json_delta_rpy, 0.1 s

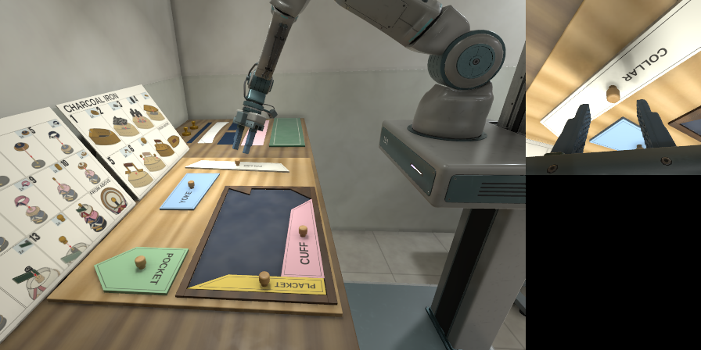R 600 -169 73, 30 31 -90, -71 71 0, 50. Base. Camera 444 680 369, 9 -90 -42, -100 -9 -3

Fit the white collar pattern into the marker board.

{"arm": {"position": {"x": 0.9, "y": 1.1, "z": -2.5}}}
